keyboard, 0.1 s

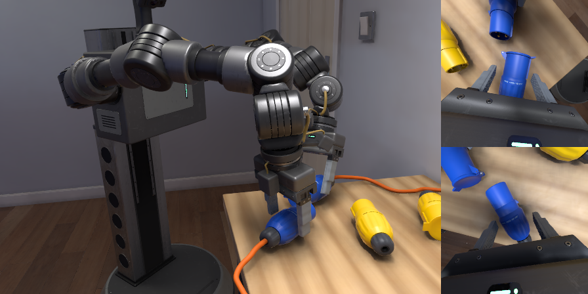R 107 337 585, 11 98 15, 53 7 -85, 74. L 180 339 726, -25 91 -34, -66 10 75, 74. Camera 1204, -2 31 95, 100 5 0

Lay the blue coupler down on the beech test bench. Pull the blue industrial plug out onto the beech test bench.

R> a9 r16 w2 z36 L> r17 w9 z36
